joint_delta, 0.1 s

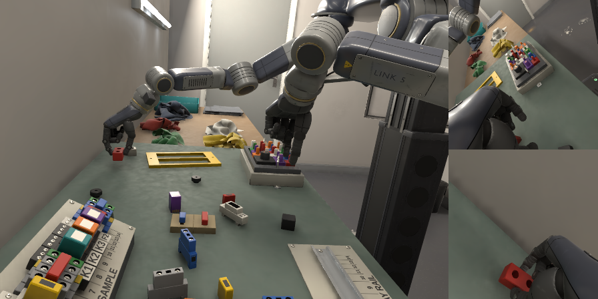R joints 10 62 -65 44 37 -51 26, 700 -84 896, 0 -1 -100, 99 15 0, 11, tips 15 28 124, 15 66 125, 6 43 73, -10 40 65, -21 39 58. L joints 92 66 -93 124 100 -81 -59, 283 208 1002, 0 0 -100, 0 100 0, 21, tips 15 -21 124, 15 -72 126, 6 -43 74, -10 -40 66, -21 -39 60. Torso joints 648. Base. Camera 470 817 1179, -8 -96 -28, -99 6 8

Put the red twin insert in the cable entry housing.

R550492499573547476414489t502519493i503481493m500500497r500500497l501500498 L500500500500499500500499t500500500i500500500m500500500r500500500l500500500 B500500500
